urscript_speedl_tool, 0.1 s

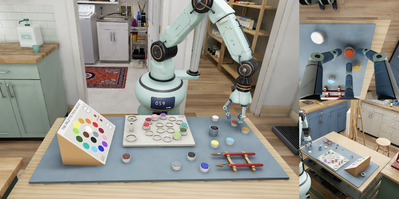R 429 538 883, 0 100 0, 89 0 -46, 43, tips 0 -30 146, 26 15 147, -26 15 147. Base. Camera 591, 1 45 89, 100 -3 0

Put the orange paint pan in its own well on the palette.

speedl(in_tool([0.001, -0.001, 0.054, 0.00, 0.00, 0.00]), a=5)
rq_move(177)
set_thumb([0.000, 0.000, 0.000])
set_index([0.000, 0.000, 0.000])
set_middle([0.000, 0.000, 0.000])
set_base([0.000, 0.000, 0.00])
